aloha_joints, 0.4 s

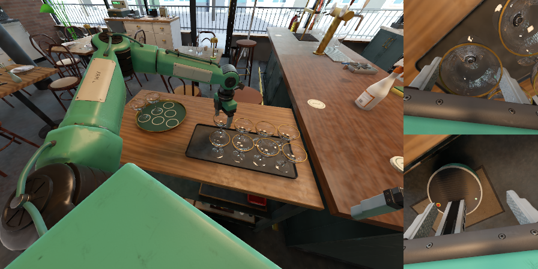R joints 113 60 -80 140 -60 100 -96, 350 -223 281, 0 -1 -100, 0 -100 1, 110. L joints 110 42 -115 101 101 -75 24, 614 230 126, 1 -1 -100, -51 -86 0, 88. Torso joints 621. Base. Camera 145 50 563, 56 36 -74, 53 -85 -1
[1.919, 0.737, -2.013, 1.764, 1.769, -1.313, 0.412, 0.80, 1.968, 1.051, -1.389, 2.448, -1.054, 1.741, -1.682, 1.00, 0.621, 0.000, 0.000, 0.000]

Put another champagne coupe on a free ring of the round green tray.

[2.019, 0.898, -1.998, 1.803, 1.808, -1.429, 0.071, 0.76, 1.968, 1.050, -1.390, 2.449, -1.055, 1.740, -1.681, 1.00, 0.621, 0.000, 0.000, 0.000]
